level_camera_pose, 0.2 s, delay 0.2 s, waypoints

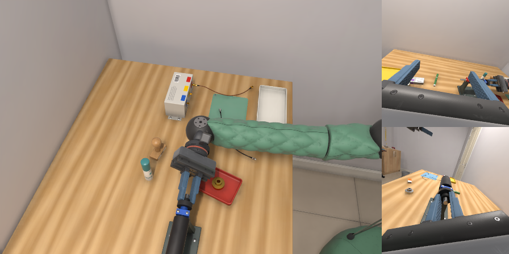R -18 697 298, -19 0 -98, -85 -50 16, 19. L 76 501 -114, -93 17 34, 34 -3 94, 110. Camera 823, -1 80 60, 100 1 0
R495674324481500402415450516019 L519625222407517534534497594110

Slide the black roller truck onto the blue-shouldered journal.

R496674325481500402415450516041
